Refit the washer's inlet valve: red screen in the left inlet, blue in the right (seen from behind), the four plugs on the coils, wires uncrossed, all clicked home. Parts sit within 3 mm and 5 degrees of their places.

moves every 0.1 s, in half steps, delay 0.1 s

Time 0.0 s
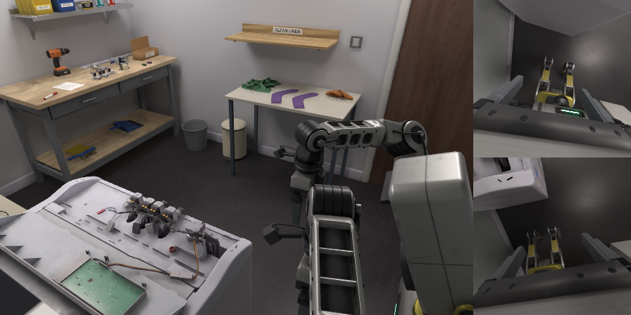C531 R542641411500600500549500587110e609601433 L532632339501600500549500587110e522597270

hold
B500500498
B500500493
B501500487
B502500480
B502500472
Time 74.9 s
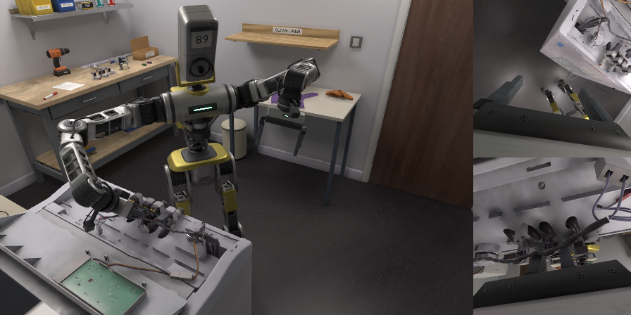C531 R418670445533578554414501551023e367616479 L529626465477596484404480521110e564586541

R500498503510502497500
hold
hold
R498500501
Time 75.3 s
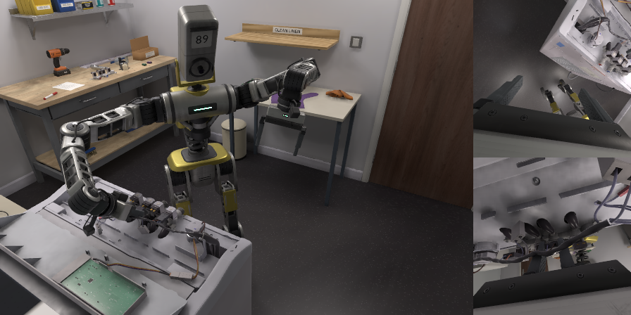C531 R418670446536571560415500552023e369617477 L529626465477596484404480521110e564586541

hold
hold
hold
R501502504
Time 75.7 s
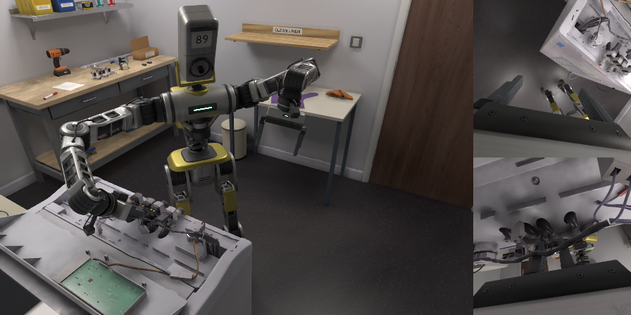C531 R418670446536572560415499552023e368617477 L529626465477596484404480521110e564586541

R503504507499502498500
R503504510
R504500512
R507500512
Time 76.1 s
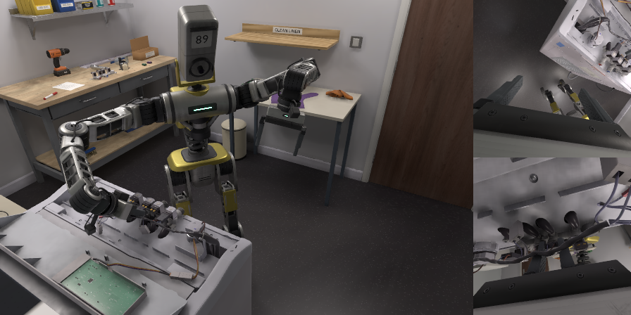C531 R419670447537572559415500553023e367617478 L529626465477596484404480521110e564586541

R509500514
R509500518
R511500520
R511500520
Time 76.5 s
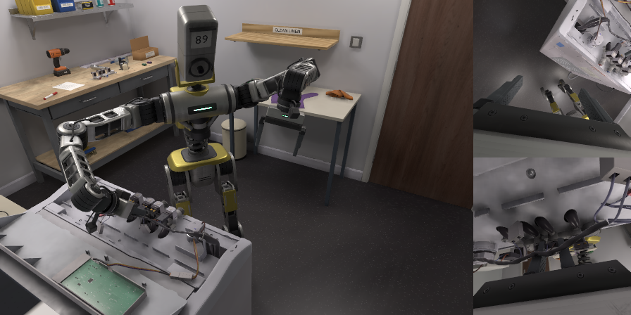C531 R419670448538572558416501554023e366617479 L529626465477596484404480521110e564586541

hold
hold
hold
hold
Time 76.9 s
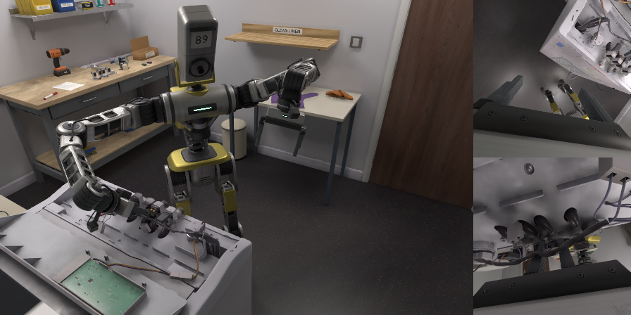C531 R420670449538572558416501554023e365617480 L529626465477596484404480521110e564586541

R507500512
R502500506
R499500498
hold
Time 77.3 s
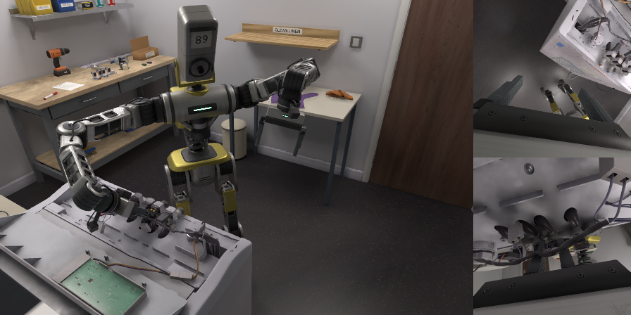C531 R420670449538572558416501554023e365617479 L529626465477596484404480521110e564586541

hold
hold
hold
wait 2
R500500500500500500510
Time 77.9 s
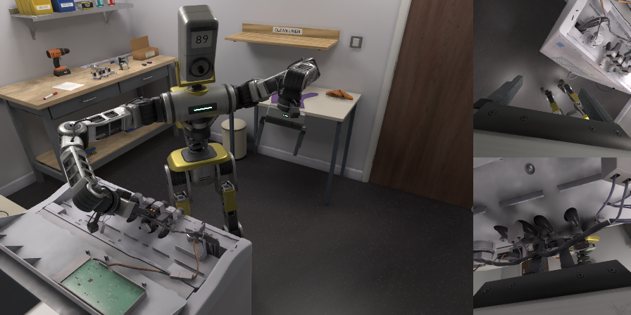C531 R420670449537572559415500553023e366617479 L529626465477596484404480521110e564586541

R501500502500500500506
hold
hold
R500498500e503492497
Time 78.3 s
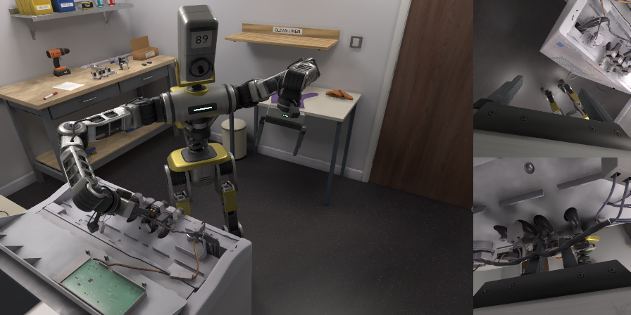C531 R420670449537572559415500553029e366617479 L529626465477596484404480521110e564586541

R500484500
R501470502
R503458503498500501500
R507456502494500505500
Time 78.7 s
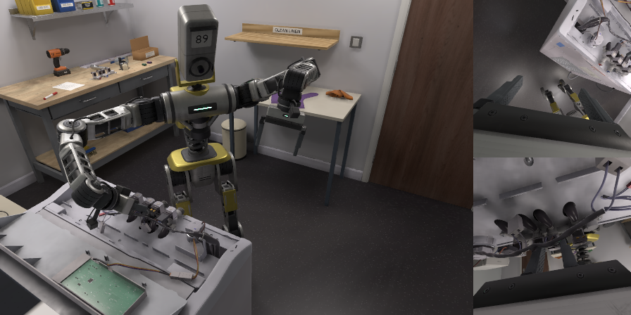C531 R420666449537572559415500553029e366615479 L529626465477596484404480521110e564586541

R512468496483500511500
R517482489474498516500
R519492485470498520500
R519496485468500521507
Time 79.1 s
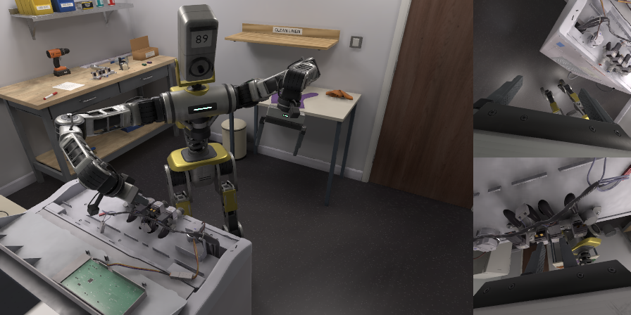C531 R423660448530582548415500553029e365611480 L529626465477596484404480521110e564586541

R516498485467500519500
R516498485467500519500
R517498483468500521500e511470501
R519496485468500521500
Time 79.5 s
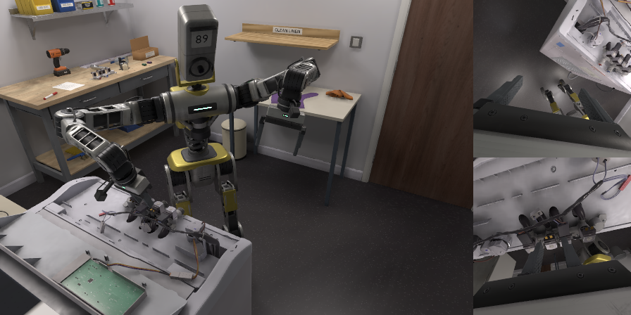C531 R426660444517595526415500553036e366607481 L529626465477596484404480521110e564586541

R519496485468498521500
R516496485470498520500
R514496486473500517500
R512498490477500513500
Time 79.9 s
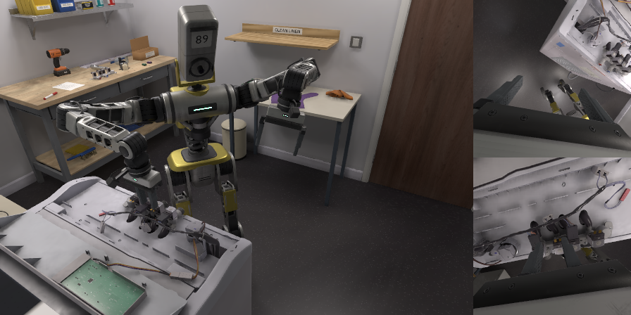C531 R430659441502600504415500552036e369601480 L529626465477596484404480521110e564586541

R506498495488500507500
hold
hold
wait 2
R494514499498500501495
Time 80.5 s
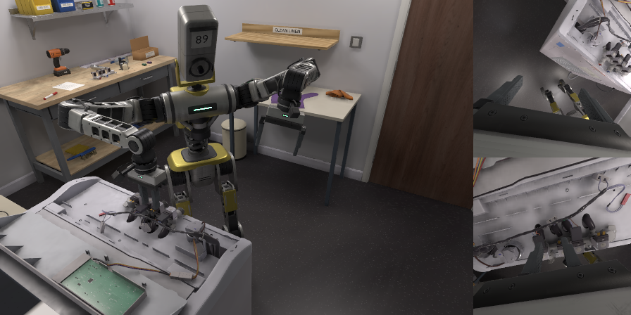C531 R431659440497600496415500552036e371599480 L529626465477596484404480521110e564586541

R489526499496500501500
R487532497496500501500
R487528497494500502500
R492522499489500506500
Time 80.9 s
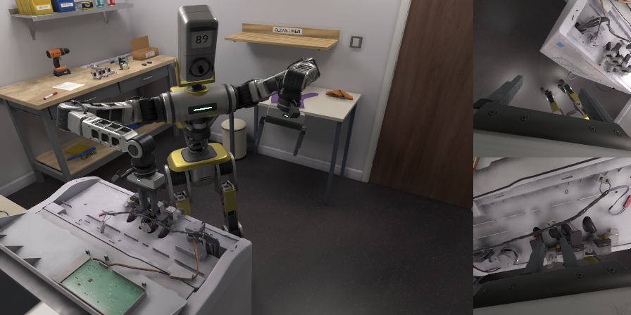C531 R430663440496600494415500552031e370601480 L529626465477596484404480521110e564586541

R494514499483500508500
R497510500478500510500
R496512498473500514500
R496512498471500515500
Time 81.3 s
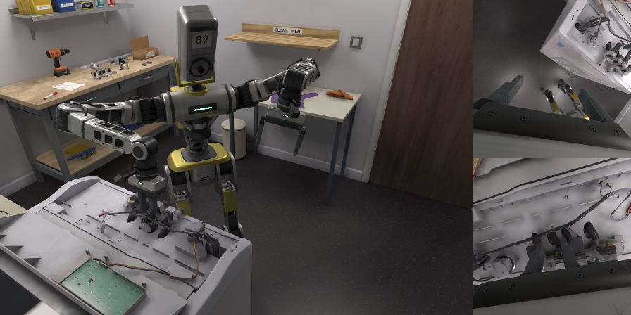C531 R428667440491598483415501552031e369601480 L529626465477596484404480521110e564586541

R496512498471500515500
R497508500474500513500e512488496
R497508500479498509500
R497510493482498507500
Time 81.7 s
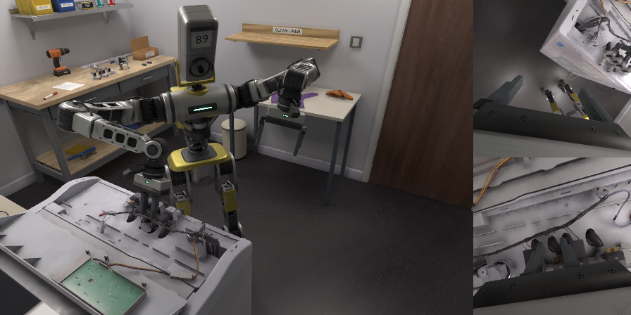C531 R427669439481591463414503552031e371600479 L529626465477596484404480521110e564586541

R494516487484498505500e501516494
R493518482483498504500e498522494
R493516482481498502500e493526495
R493514482481498502500e496522495
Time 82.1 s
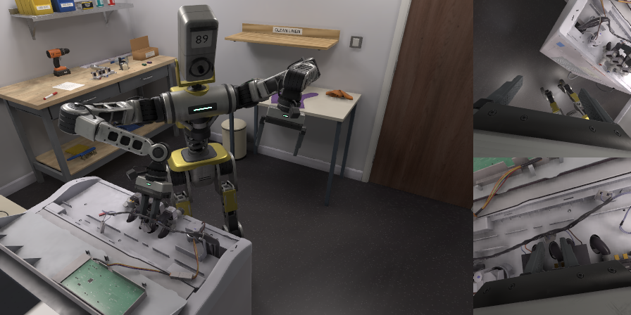C531 R426672437478584451413506550031e372602478 L529626465477596484404480521110e564586541

R493516482481498502500e496522495
R493516482481498502500e499522496
R495514484484498503500e499522496
R498508491490498500500
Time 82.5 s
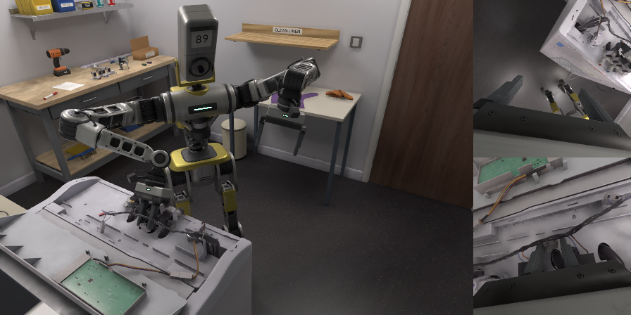C531 R425675433477576440413511547031e371607477 L529626465477596484404480521110e564586541

R500502497
R500500500500500500500
hold
R500500500500500500485
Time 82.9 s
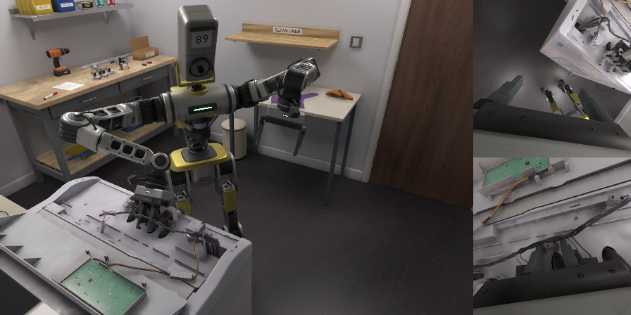C531 R425676432477574436412513546031e371609477 L529626465477596484404480521110e564586541

hold
R500500500
hold
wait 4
R501500502510500497500
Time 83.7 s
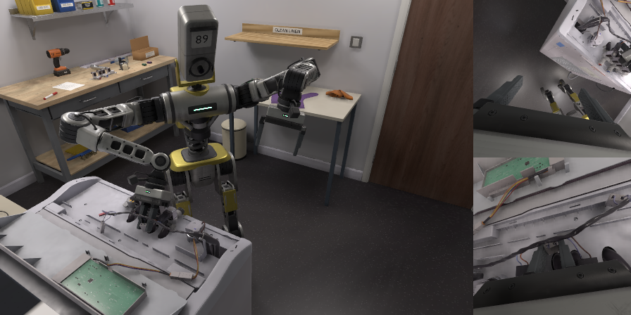C531 R425676432477574436412513546024e371609477 L529626465477596484404480521110e564586541

R501500504521502494500
R501498507527502491500
R499498508531502490500
R500498510535502489500
